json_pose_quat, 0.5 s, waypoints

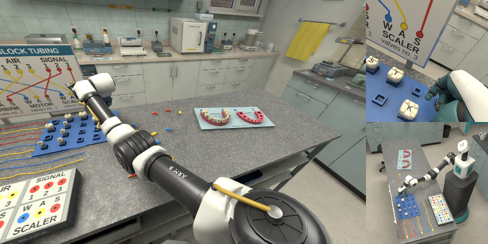R 773 -201 954, 10 24 -97, 92 -38 0, 30, tips 15 16 124, 15 78 126, 6 44 74, -10 40 66, -22 39 59. Base. Head -46 35. Camera 102 -62 1385, 51 -58 -63, -71 -70 7
{"arm": {"position": [0.773, -0.201, 0.954], "rotation": [0.074, -0.825, -0.550, -0.107], "gripper": 0.030, "thumb": [0.015, 0.016, 0.124], "index": [0.015, 0.078, 0.126], "middle": [0.006, 0.044, 0.074], "ring": [-0.010, 0.040, 0.066], "little": [-0.022, 0.039, 0.059]}, "base": [0.000, 0.000, 0.000], "head": [-0.799, 0.618]}

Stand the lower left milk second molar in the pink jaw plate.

{"arm": {"position": [0.772, -0.201, 0.955], "rotation": [0.075, -0.824, -0.551, -0.108], "ring": [-0.010, 0.040, 0.065], "little": [-0.021, 0.039, 0.058]}, "base": [0.021, 0.039, -0.020]}
